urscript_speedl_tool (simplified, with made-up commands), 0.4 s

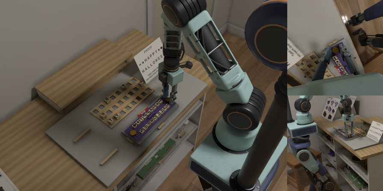R 92 1030 885, 0 100 0, 58 0 -82, 33. Base. Camera 1095, -1 76 66, 100 2 0

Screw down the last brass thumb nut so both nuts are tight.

speedl(in_tool([-0.008, 0.001, -0.029, 0.00, 0.00, -0.02]), a=5)
rq_move(194)
set_base([0.000, 0.000, 0.000])
